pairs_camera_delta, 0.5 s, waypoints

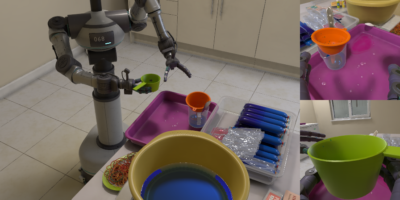R -2 -58 1153, 100 2 -7, -7 55 -83, 59, tips 0 -36 96, 8 36 97, -8 33 97. L 108 -90 1204, 22 82 -52, -97 20 -10, 83, tips 0 50 96, 8 -49 97, -8 -50 97. Camera 755, -2 -83 -56

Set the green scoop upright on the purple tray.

R: position x=+0 y=+0 z=+1 rotation rx=-0.4 ry=-0.1 rz=+0.3 grip=-14 thumb thumb_x=+0 thumb_y=+15 thumb_z=-1 index index_x=+0 index_y=-11 index_z=+0 middle middle_x=+0 middle_y=-12 middle_z=-1 | L: position x=-61 y=-68 z=-22 rotation rx=+18.2 ry=+3.6 rz=+7.6 thumb thumb_x=+0 thumb_y=-1 thumb_z=+0 index index_x=+0 index_y=+0 index_z=+0 middle middle_x=+0 middle_y=+0 middle_z=-1
